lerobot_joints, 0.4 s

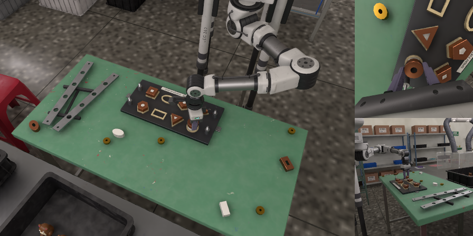R joints -41 97 97 126 -92 -80 -14, 600 -141 54, 0 0 -100, -95 -32 0, 45. Torso joints 616. Base. Camera 1272 -89 1023, -57 -10 -81, -18 98 0
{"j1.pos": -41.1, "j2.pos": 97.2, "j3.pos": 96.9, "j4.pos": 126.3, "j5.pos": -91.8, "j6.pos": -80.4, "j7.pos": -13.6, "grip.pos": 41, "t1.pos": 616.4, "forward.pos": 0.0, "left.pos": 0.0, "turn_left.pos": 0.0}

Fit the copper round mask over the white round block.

{"j1.pos": -40.8, "j2.pos": 96.2, "j3.pos": 98.2, "j4.pos": 126.2, "j5.pos": -90.2, "j6.pos": -79.9, "j7.pos": -13.8, "grip.pos": 32, "t1.pos": 616.4, "forward.pos": -0.2, "left.pos": 0.1, "turn_left.pos": 0.0}
